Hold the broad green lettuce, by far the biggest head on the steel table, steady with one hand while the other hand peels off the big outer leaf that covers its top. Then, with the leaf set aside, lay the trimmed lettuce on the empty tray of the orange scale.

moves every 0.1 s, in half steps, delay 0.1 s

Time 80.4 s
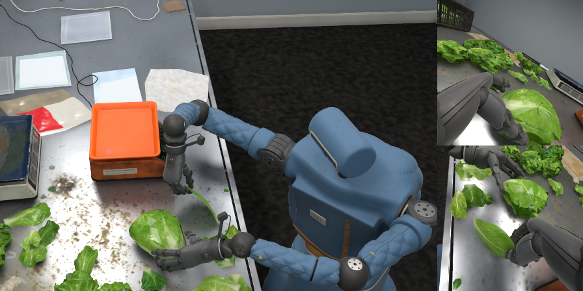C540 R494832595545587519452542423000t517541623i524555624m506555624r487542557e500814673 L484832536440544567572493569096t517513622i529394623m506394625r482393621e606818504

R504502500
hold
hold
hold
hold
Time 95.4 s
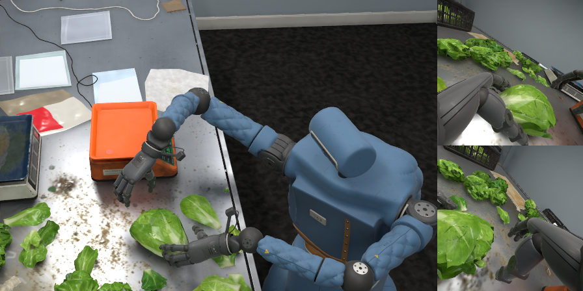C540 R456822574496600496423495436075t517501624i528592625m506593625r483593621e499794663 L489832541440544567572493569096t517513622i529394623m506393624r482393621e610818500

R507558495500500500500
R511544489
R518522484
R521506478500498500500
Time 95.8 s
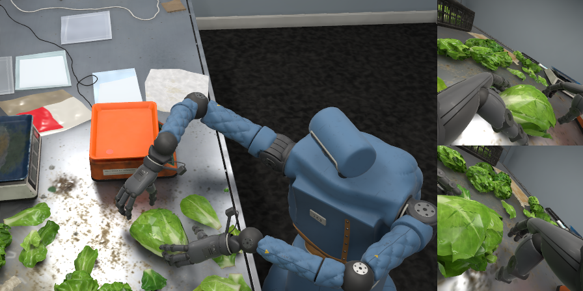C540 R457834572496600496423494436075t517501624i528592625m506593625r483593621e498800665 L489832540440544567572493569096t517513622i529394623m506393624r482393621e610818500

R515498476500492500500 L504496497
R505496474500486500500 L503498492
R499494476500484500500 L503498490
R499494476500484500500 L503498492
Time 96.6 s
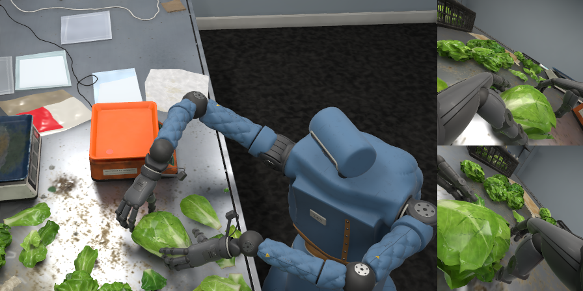C540 R458834562496600495438494422076t516501623i528592625m506593625r483593621e497795659 L490832537440544567572493569096t517513622i529394623m506393624r482393621e611818499

R490482497t501501500
R482464512502498498500
R484436512509500489500
R494414501516502482500
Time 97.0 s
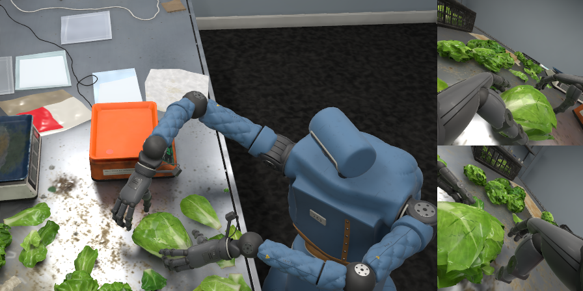C540 R455829562499600497441497419075t517501623i528592625m506593625r483593621e497793656 L489832537440544567572493569096t517513622i529394623m506393624r482393621e611818499

R508408487521502476500
R519414478523502475500
R534434468525502475500
R545456459523504479500
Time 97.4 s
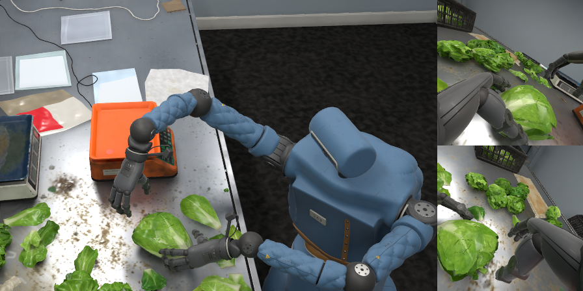C540 R457811559517598513442520421075t517501623i528592625m506593625r483593621e499779641 L489832537440544567572493569096t517513622i529394623m506393624r482393621e611818499

R548472458520504482500
R543478463518504484500
R536480468516504486500
R531484476511504489500
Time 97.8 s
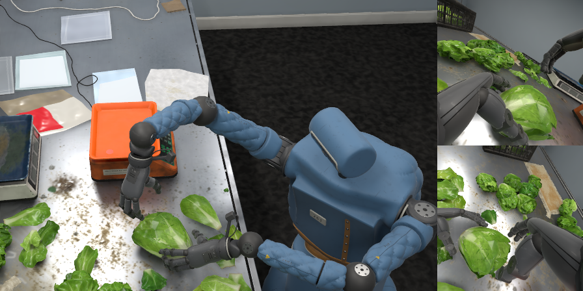C540 R467805550530592526444540427075t517501623i528592625m506593625r483593621e503773622 L489832537440544567572493569096t517513622i529394623m506393624r482393621e611818499

R520490486507502495500
R508494497502500498500
L504496502
hold
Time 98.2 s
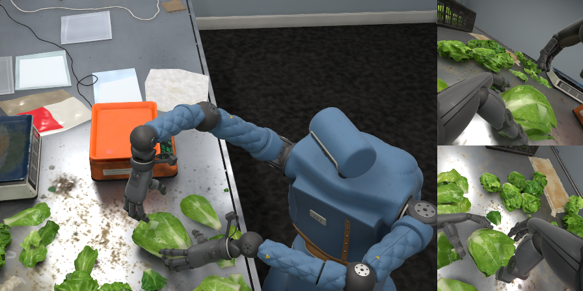C540 R470803548534589530445545430075t517501623i528592625m506593625r483593621e506772614 L489832537440544567572493569096t517513622i529394623m506393624r482393621e611818499

hold
hold
R502498502
hold
hold
R504498502
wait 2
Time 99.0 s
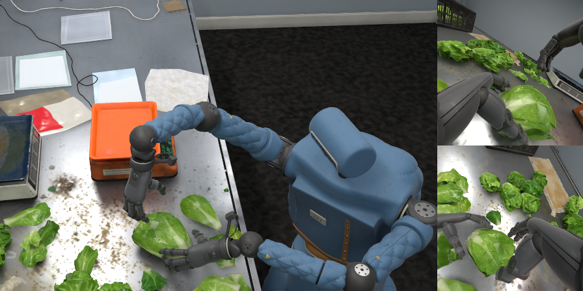C540 R470804548534589530445545430075t517501623i528592625m506593625r483593621e505773614 L489832537440544567572493569096t517513622i529394623m506393624r482393621e611818499

R503500506500504500500t500494500i500505500m500505500r500505500 L494500501501504494500
R503502508500508500500t500489500i501510500m500510500r499509500 L484498502501508488500e477480525
R503502510500510500500t500487498i501512499m500513500r499513500 L480494502502510486500e472482533
R505500511500508500500 L481494504502512486500e469496538
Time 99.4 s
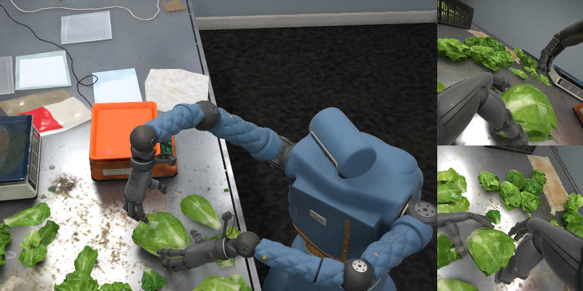C540 R469804549535589529443545431086t517495624i528598625m506598625r483598621e505773616 L487833537444546569574490567096t517513622i529394623m506393624r482393621e608815501

R505500509500508500500t500496499i500503499 L485494506502512486500e467506542
R503502508500508500500 L487496510502510486500e466508546
R503502508500506500500 L489498509501510488500e466504548
R503498506500506500500 L491498509503510490500e470500549
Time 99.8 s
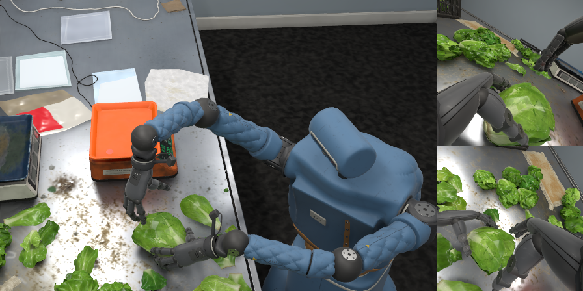C540 R470805550537589527439545435096t517487622i529605624m506607625r482607621e505772618 L483832538455550574577480560096t517513622i529394623m506393624r482393621e602814510

Le480502532
R504498502 L503496504
hold
hold
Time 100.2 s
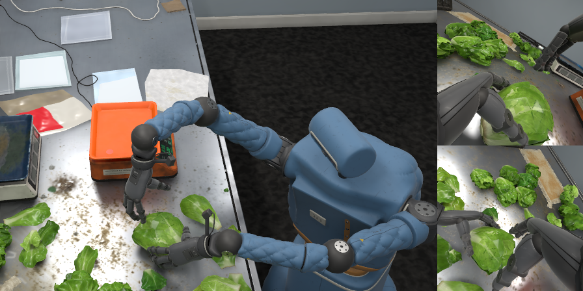C540 R470806551538589526437545437096t517487622i529604624m506607625r482607621e505772620 L482832539461551577579476556096t517513622i529393623m506393624r482393621e599814515

R504496500
hold
Lt500497501i499508501m500504500r500504500
L506498501500498500500t500495501i499509501m500506500r500505500
L508498503t499500500i500503501m500506500
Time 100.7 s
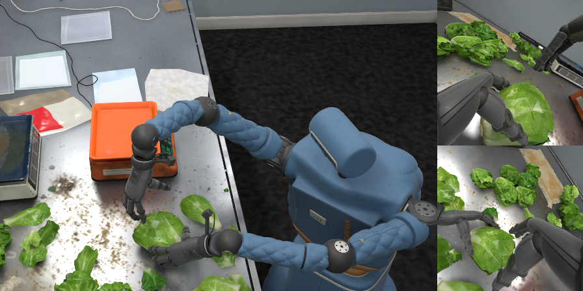C540 R470806551538589526437545437096t517487622i529604624m506607625r482607621e505772620 L482832539461551576579476557096t517512622i529397624m506396624r482395621e599814515

L507498505500498500500t500501500m500506500r500504500
L508498503500496500500t500493502i500505501m500501500r500505500
Lt500488503i499508501r501508500
Lt500486503
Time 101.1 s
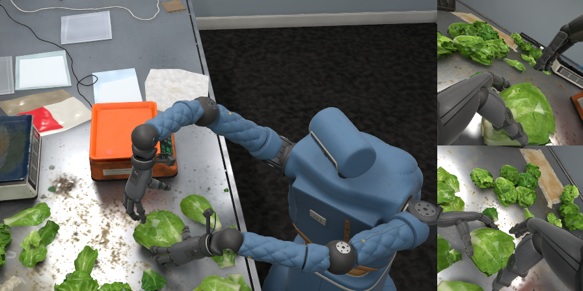C540 R470806551538589526437545437096t517487622i529604624m506607625r482607621e505772620 L482833540459551576577476558095t517512622i528400625m506400624r483401621e599813514

Lm500501501
L504498502
Lt499493502i500505501m500502500
L504498502498500500500t498494502m500503500
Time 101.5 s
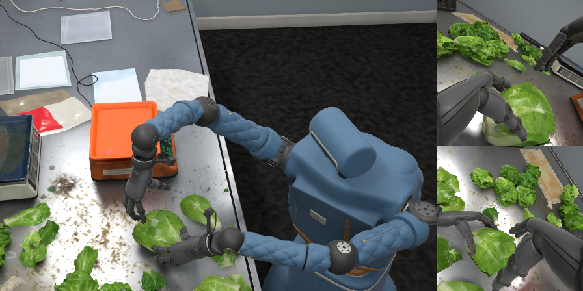C540 R470806551538589526437545437096t517487622i529604624m506607625r482607621e505772620 L482832540459551576577476559089t518506623i528402625m506399625r483406621e600813514

L505496505494500503500
L507494507491500509500
L513490510484500512500
L514488514480500518500
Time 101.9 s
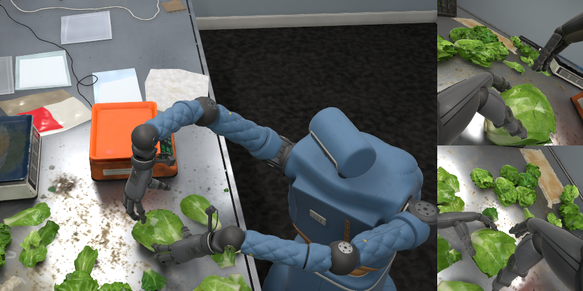C540 R470806551538589526437545437096t517487622i529604624m506607625r482607621e505772620 L483832540457553573578481560085t519504625i528405625m506399625r483406621e601812512

L516484518475502521500t497497500i500502500m500503500
L518482518475502523500
L520482521473500523500t499498500i500502500e516488482
L522486521473500523500t501497500i500502500
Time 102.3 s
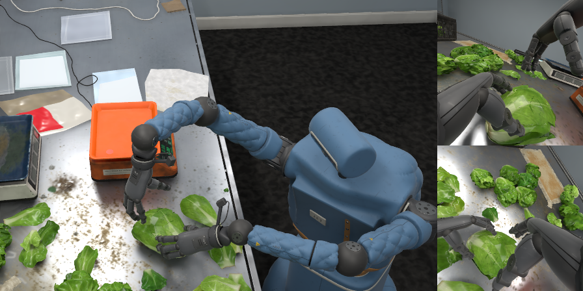C540 R470806551538589526437545437096t517487622i529604624m506607625r482607621e505772620 L485829543448558563579505561079t516500625i528406625m506402625r483406621e605807507

L520488519473500525500t501496500i500502500m500501500
L518490518475500523500t501497500
L518492516477500521500t501497500i500502500m500502500
L514494514477500519500t500504499i500501500m500503500r500502500
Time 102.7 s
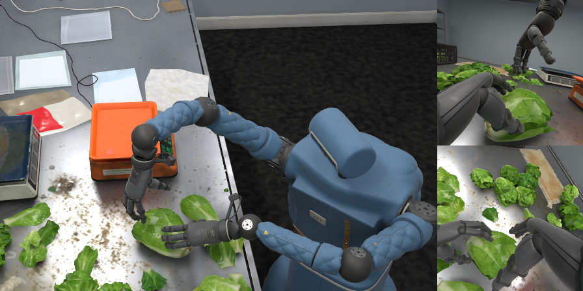C540 R470806551538589526437545437096t517487622i529604624m506607625r482607621e505772620 L488827546439560552577527558074t516496625i528408625m506403625r483406621e608808504

L509494509t500502499i500503500m500505500r500504500
Lt500501499m500505500r500504500
Lt500498500i500503500m500505500r500504500
Lt500497500i500503500m500505500r500504500
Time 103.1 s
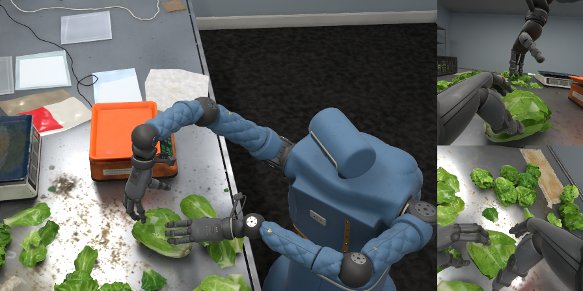C540 R470806551538589526437545437096t517487622i529604624m506607625r482607621e505772620 L490827548434559546574539555070t517497624i527412625m506409625r484411621e608812502

Lt500497500i500503500m500505500r500504500
Lt500497500i500503500m500505500r500504500
Lt500497500i500503500m500505500r500504500
Lt500497500i500503500m500505500r500499500
Lt500497500i500504500m500505500r500499500
